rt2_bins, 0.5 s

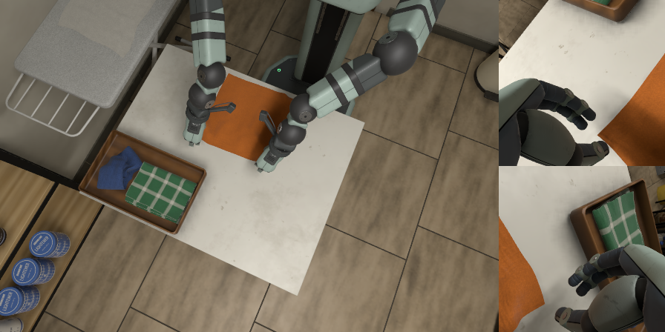R 605 -228 74, -28 -27 -92, 95 9 -31, 23, tips 12 21 104, 20 58 105, 5 57 105, -8 34 56. L 593 -5 75, -33 -12 -94, -93 18 31, 23, tips 13 -22 104, 20 -57 106, 5 -57 105, -8 -34 55. Base. Camera 885 79 1065, -24 -11 -96, -41 91 -1

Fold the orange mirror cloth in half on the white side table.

0 124 147 128 141 115 188 157 128 127 128 128 128 128 128 129 128 128 128 128 87 109 128 132 112 65 159 128 129 128 128 127 128 128 127 128 128 128 128 128 128 128
